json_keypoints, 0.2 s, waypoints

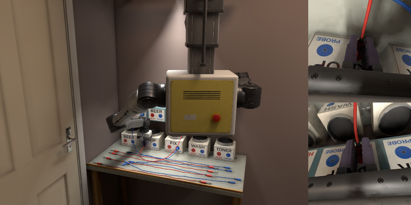R 505 7 263, 11 -4 -99, 30 95 0, 13. L 566 307 54, 13 -4 -99, 30 95 0, 13. Base. Camera -1230 138 838, 96 6 -26, 5 -100 -1
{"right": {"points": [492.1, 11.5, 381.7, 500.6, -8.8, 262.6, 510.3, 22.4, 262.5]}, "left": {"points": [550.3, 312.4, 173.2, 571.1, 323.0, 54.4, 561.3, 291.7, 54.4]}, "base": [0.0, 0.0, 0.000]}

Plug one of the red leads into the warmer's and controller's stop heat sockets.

{"right": {"points": [496.3, 8.5, 382.6, 507.9, -6.2, 263.6, 514.0, 12.9, 263.5]}, "left": {"points": [568.1, 304.1, 180.5, 590.8, 307.4, 62.3, 584.8, 288.1, 62.3]}, "base": [0.1, 0.0, 0.000]}
